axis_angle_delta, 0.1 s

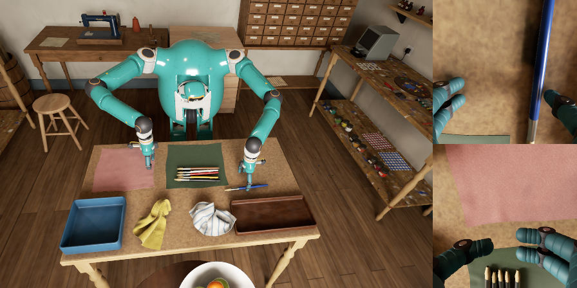R 485 -224 85, 0 0 -100, -100 0 0, 24, tips 0 -21 130, 12 20 131, -12 20 131. L 562 227 20, 0 -2 -100, 100 4 0, 97, tips 0 57 145, 12 -57 147, -12 -57 147. Base. Camera 1316 -81 1000, -71 14 -69, 13 99 7

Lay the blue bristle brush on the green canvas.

right position: 0.0 0.0 0.0; gripper: 2.4; thumb: 0.0 0.0 0.0; index: 0.0 0.0 0.0; middle: 0.0 0.0 0.0
left position: 0.5 -0.2 0.4; gripper: 9.0; thumb: 0.0 -0.3 0.0; index: 0.0 0.4 0.1; middle: 0.0 0.4 0.1
base: 0.0 0.0 0.0
